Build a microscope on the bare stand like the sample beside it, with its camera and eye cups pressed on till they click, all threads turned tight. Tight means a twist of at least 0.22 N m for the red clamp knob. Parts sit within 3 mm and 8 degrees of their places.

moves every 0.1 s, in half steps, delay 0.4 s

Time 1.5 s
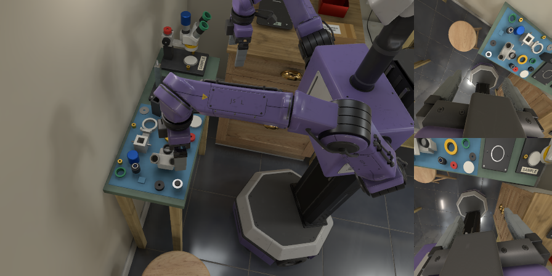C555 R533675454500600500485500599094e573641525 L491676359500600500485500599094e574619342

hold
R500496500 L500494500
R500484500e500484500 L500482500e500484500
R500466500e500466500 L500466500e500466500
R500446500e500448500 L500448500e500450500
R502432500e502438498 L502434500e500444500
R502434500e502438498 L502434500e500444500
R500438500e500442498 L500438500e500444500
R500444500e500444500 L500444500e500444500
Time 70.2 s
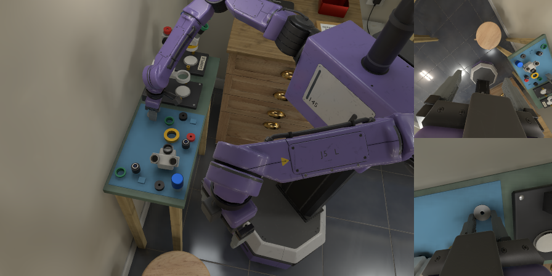C555 R462749444490600502519500598036e517647492 L517652305500600500446500584094e599595323

hold
R500498500
R500484500
R498468500500500498500
R494458501499500494500
R487458502498500487500
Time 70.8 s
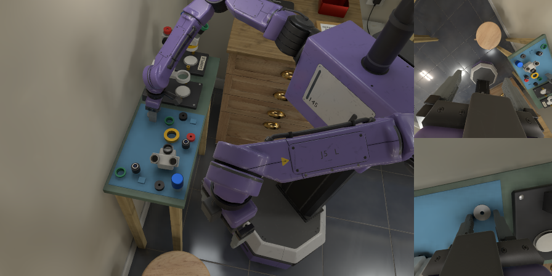C555 R463749444490600502519500598047e517647493 L517652305500600500446500584094e599595323

R485468503497500483500
R485478501497498485505
R490488500498498489500
hold
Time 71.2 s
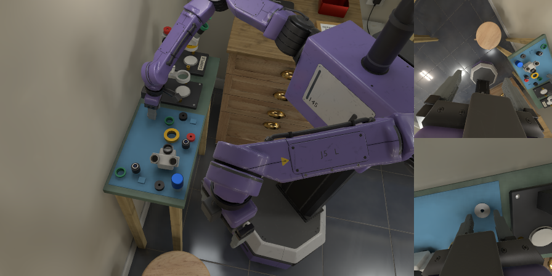C555 R462745444492600502519500598047e518647494 L517652306500600500446500584094e599595323

R498498500
hold
hold
hold
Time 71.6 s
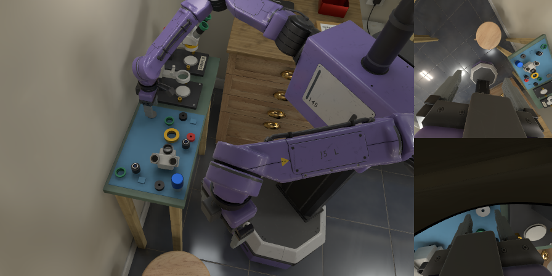C555 R460741445500600500518500598052e517645492 L517652305500600500446500584094e599595323

hold
R500510500
R500520500
R502534500
R500540500
R500538500
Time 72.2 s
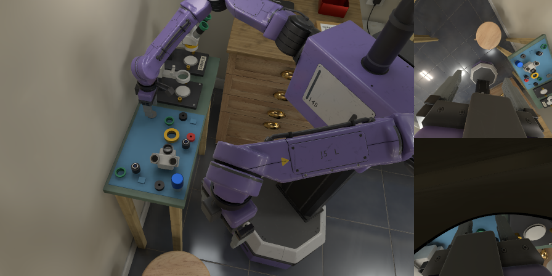C555 R460741445500600500518500598052e516645491 L517652305500600500446500584094e599595323

R500530500
R502518500
hold
hold
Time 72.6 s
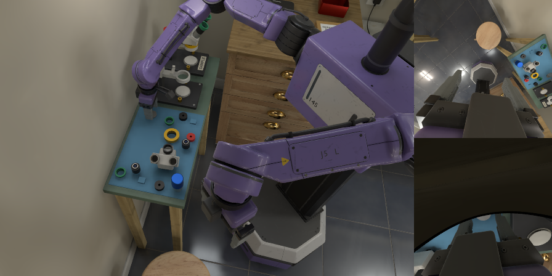C555 R460746445500600500518499598052e515646490 L517652305500600500446500584094e599595323

hold
R500500500
hold
R500500500500500500460
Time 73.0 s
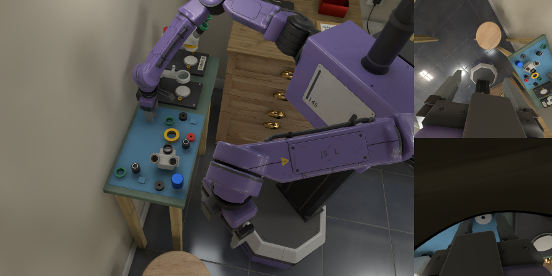C555 R460749445500600500518500598052e514647488 L517652305500600500446500584094e599595323

R500500500500500500460
R500500500500500500464
hold
hold
hold
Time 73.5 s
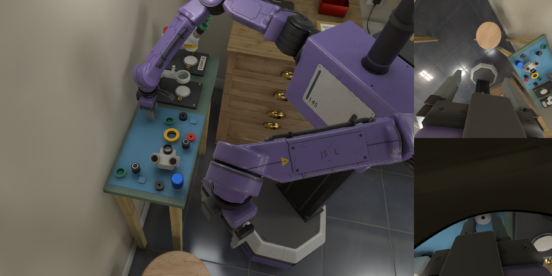C555 R460749445500600500518500598036e514647488 L517652305500600500446500584094e599595323

R500478500
R502454500
R509422506e532492545
R519400516
R536386527
R547380540
R554380549
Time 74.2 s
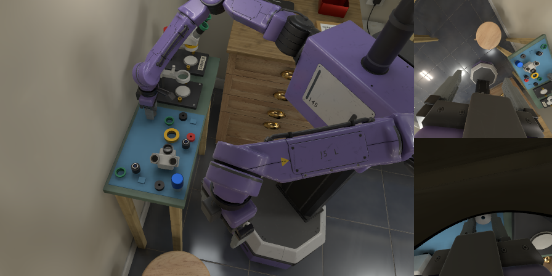C555 R460747445500600500518500598035e514646489 L517652305500600500446500584094e599595323

R550382558
R534392576
R512406594
R490426606
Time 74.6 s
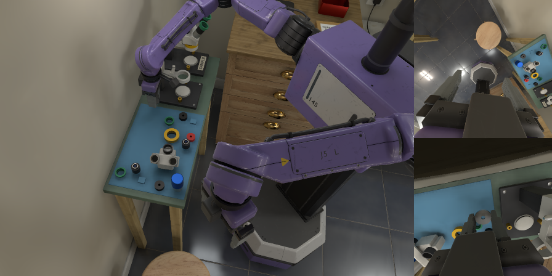C555 R464730448500600500518500598035e524647501 L517652305500600500446500584094e599595323

R473446607
R467462598
R470476580
R479494555
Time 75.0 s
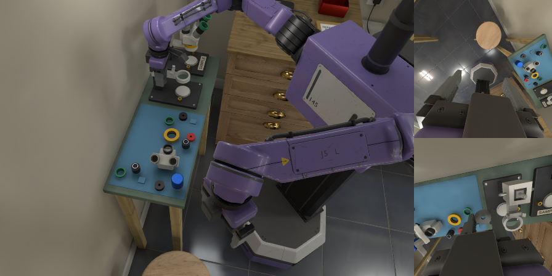C555 R470712459499600499518501598035e537657511 L517652305500600500446500584094e599595323

R488510530
hold
hold
R500504502
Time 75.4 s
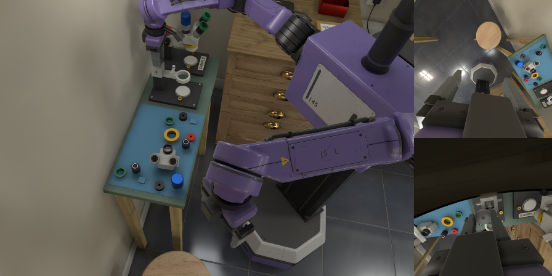C555 R466705475500600500518500598035e540660512 L517652306500600500446500584094e599595323

hold
hold
hold
hold
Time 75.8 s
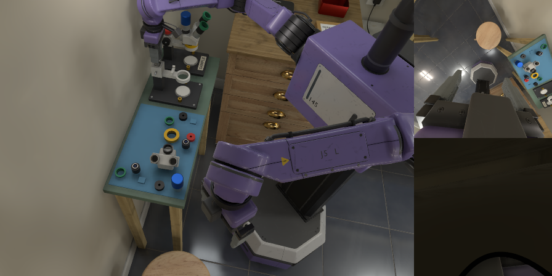C555 R464706479500600500518500598035e540660512 L517652305500600500446500584094e599595323

hold
R502504498500502500500
R502508498
R502512498
R502514498
R500516500
R500516500
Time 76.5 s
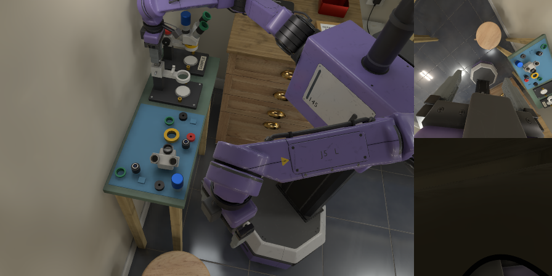C555 R464706479500600500518500598035e541661512 L517652306500600500446500584094e599595323

R500514500
R502514500
R502514500
R500514500
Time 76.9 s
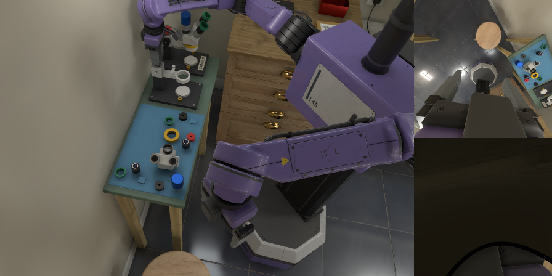C555 R465709479500600500519500598035e541661512 L517652306500600500446500584094e599595323

R500516500
R500514500
R500512500
hold
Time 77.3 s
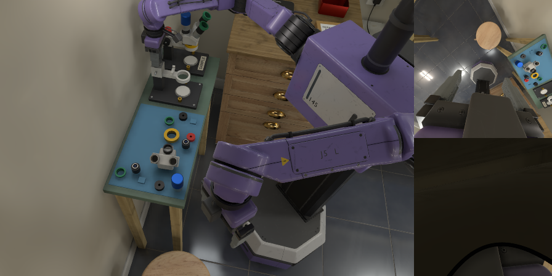C555 R465711479500600500519500598035e541661512 L517652305500600500446500584094e599595323

hold
hold
hold
R500500500
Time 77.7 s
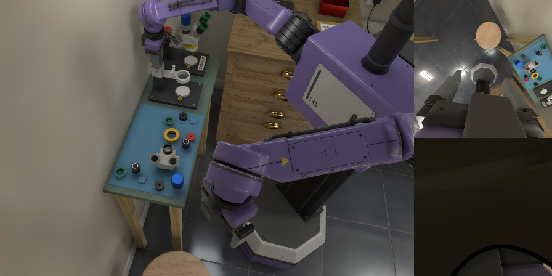C555 R464713479500600500519500598036e541661512 L517652306500600500446500584094e599595323

hold
hold
hold
R500500500500500500511
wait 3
R500494500
